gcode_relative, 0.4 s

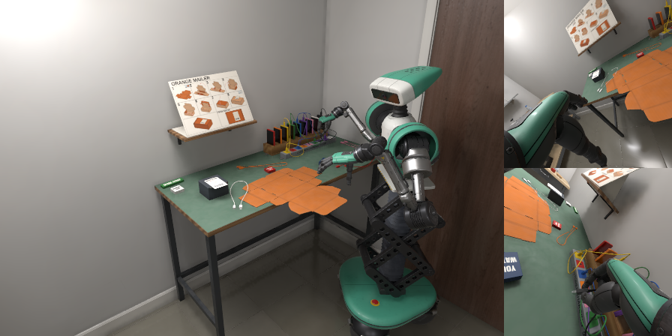R 313 -568 985, 22 -3 -98, 97 16 21, 0, tips 14 39 123, 20 57 125, 7 45 63, -10 43 56, -22 42 51. L 370 341 1129, 24 -13 -96, -84 46 -27, 96, tips 15 12 123, 21 -106 124, 4 -106 125, -13 -107 122, -28 -104 102. Base. Camera 599 1631 1763, 7 -91 -42, -100 -6 -4

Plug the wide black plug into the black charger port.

T1 G91 G1 X-12.5 Y-29.3 Z8.6 A-15.0 B-1.8 C7.2 S0.0
T1 M100 (thumb) 1.4 0.6 -0.1
